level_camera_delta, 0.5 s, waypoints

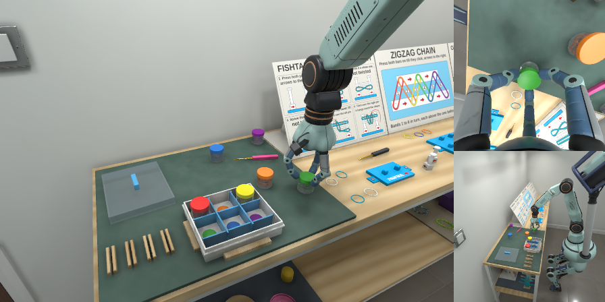R 199 386 535, 0 100 0, -33 0 95, 37, tips 0 -27 146, 23 13 146, -23 13 146. Base. Camera 440, 0 51 86, 100 0 0

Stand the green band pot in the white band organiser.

R490446493500501500485t500508497i491494497m510494496 B500500500
